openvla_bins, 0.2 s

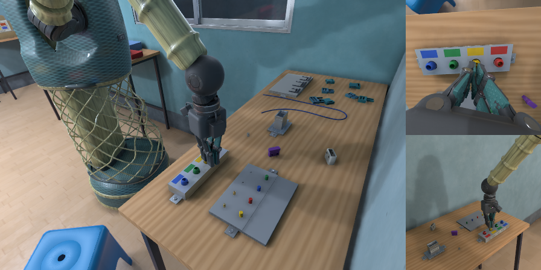R 20 60 625, 7 82 57, 84 -36 41, 4. Camera 465, -7 -82 -57

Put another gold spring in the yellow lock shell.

128 129 128 128 128 128 44
